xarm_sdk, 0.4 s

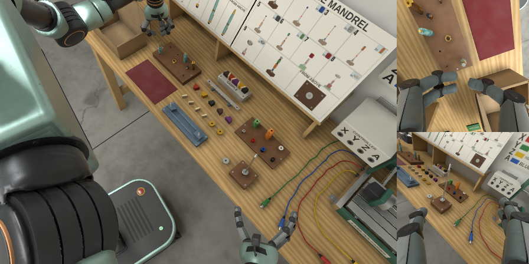R 408 -351 194, 75 55 -36, 66 -65 39, 126, tips 0 -75 146, 12 74 147, -12 74 147. L 510 431 128, -1 3 -100, -97 25 1, 15, tips 0 17 129, 12 -16 130, -12 -16 130. Base. Camera 170 -336 927, 27 35 -90, 84 -54 4
right.set_servo_cartesian([408.2, -350.8, 194.3, 133.3, -58.1, 87.4])
right.set_gripper_position(850)
right.move_thumb(0.0, -74.9, 145.6)
right.move_index(11.5, 73.6, 146.7)
right.move_middle(-11.5, 73.6, 146.7)
left.set_servo_cartesian([510.0, 431.2, 128.0, 179.2, 1.5, -104.6])
left.set_gripper_position(104)
left.move_thumb(0.0, 16.7, 129.4)
left.move_index(11.5, -16.1, 130.4)
left.move_middle(-11.5, -15.7, 130.5)
base.move(0.0, 0.0, 0.0)

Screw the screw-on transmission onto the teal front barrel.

right.set_servo_cartesian([408.5, -350.8, 194.2, 133.2, -58.0, 87.5])
left.set_servo_cartesian([507.7, 430.9, 128.9, 180.0, 0.0, -82.1])
left.set_gripper_position(106)
left.move_thumb(0.0, 16.4, 129.4)
left.move_index(11.5, -16.2, 130.3)
left.move_middle(-11.5, -15.5, 130.6)
base.move(-0.2, 0.2, 0.0)
